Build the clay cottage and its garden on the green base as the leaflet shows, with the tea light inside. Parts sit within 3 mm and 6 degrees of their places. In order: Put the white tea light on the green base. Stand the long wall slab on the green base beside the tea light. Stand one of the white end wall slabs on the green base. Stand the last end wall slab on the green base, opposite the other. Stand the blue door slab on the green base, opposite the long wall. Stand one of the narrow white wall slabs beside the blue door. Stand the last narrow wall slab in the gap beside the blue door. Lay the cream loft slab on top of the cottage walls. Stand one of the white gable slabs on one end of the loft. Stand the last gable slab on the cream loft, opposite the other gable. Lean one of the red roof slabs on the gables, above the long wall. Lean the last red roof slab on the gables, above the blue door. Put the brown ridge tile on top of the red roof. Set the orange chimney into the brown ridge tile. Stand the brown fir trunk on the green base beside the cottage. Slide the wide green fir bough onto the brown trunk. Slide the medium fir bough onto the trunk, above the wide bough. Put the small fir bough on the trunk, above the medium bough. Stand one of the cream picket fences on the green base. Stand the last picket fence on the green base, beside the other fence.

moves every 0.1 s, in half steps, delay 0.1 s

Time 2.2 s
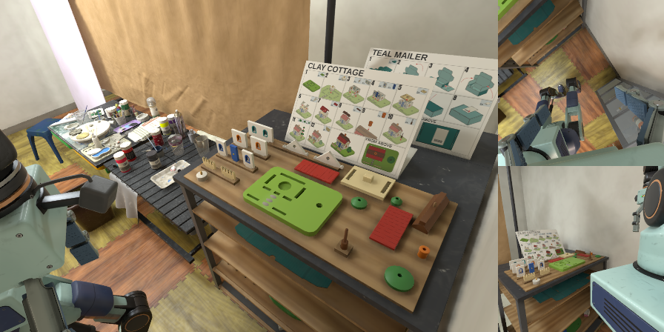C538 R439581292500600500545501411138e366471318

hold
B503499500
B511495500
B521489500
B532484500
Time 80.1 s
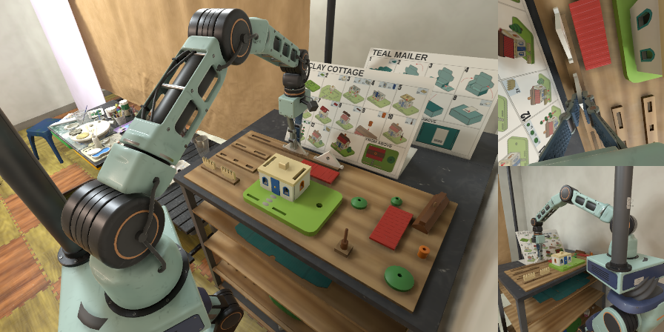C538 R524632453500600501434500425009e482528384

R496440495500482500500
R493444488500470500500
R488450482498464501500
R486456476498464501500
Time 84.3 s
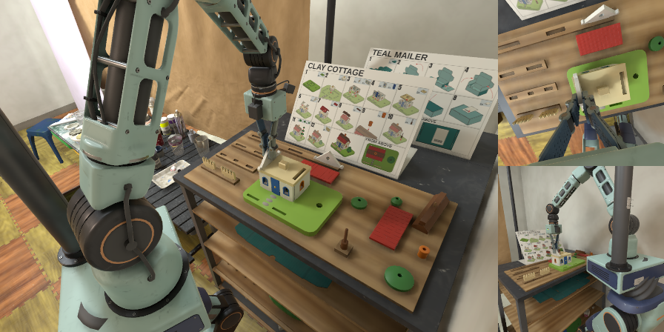C538 R500616415499600500575500434009e471495350

hold
R500502500500500500511
hold
hold
hold
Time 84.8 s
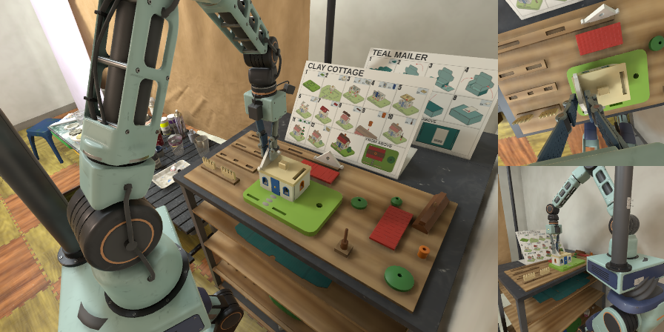C538 R500616415499600500575500434020e471495350

R500484500
R501458502500504500500
R504438502500512500500
R510434502500524500500
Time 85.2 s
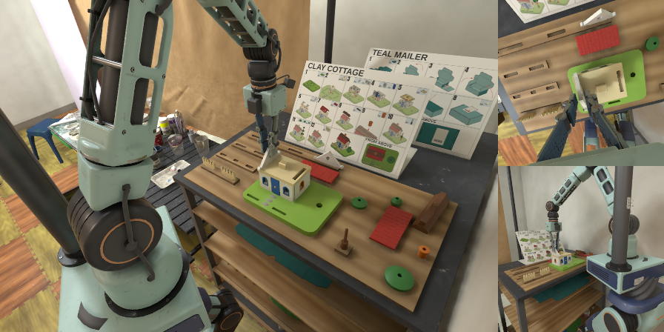C538 R500606415499600500570500429020e469493347

R519444505500530500504
R529456510500530500500
R536468512498532501500
R543478515498532501500
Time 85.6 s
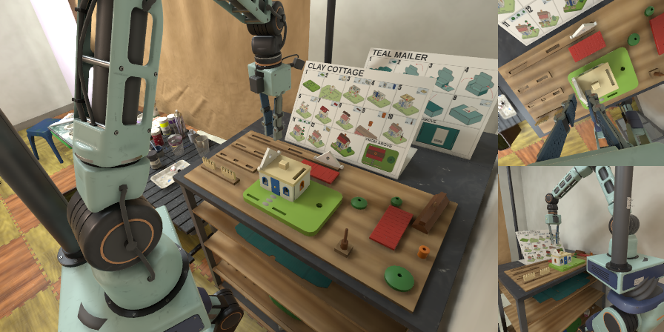C538 R506598417499600500554500416024e468493346

R547488516500532500500e527516514
R552496517502534499500
R554502516500536500500
R551506515500536500500
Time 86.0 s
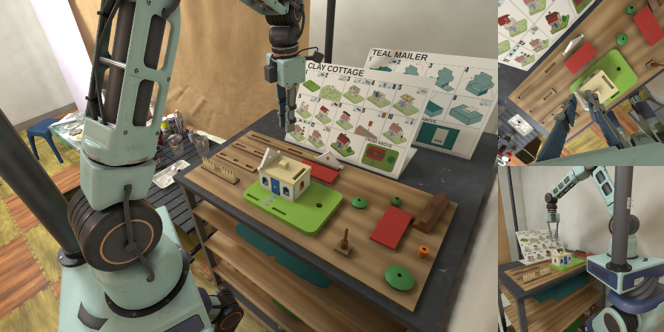C538 R518596421498600500527500404024e474497351

R549508517502536499500
R549510517502536499500
R548514518500536500500
R548518515499536498500
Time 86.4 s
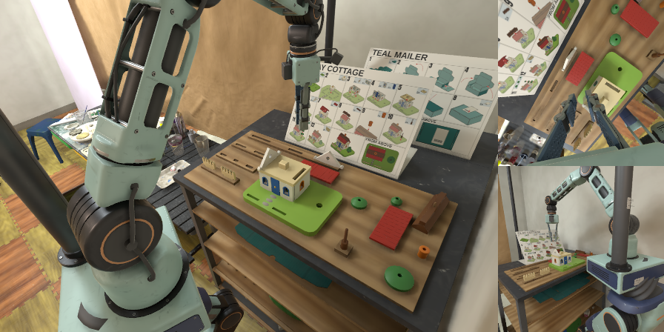C538 R527598424498600500503500400024e480502356

R548520515500536497500
R545524515502538499500
R543528515502536499500
R543532515502536499500
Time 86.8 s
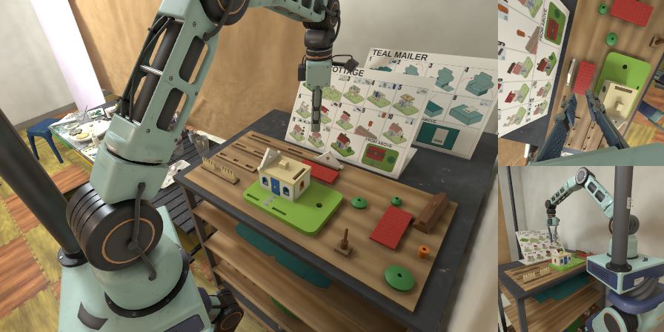C538 R539605428499600500472500404024e485509362

R541536513500536500500
R537542511500534500500
R532548511502534499500
R525554508500536497500
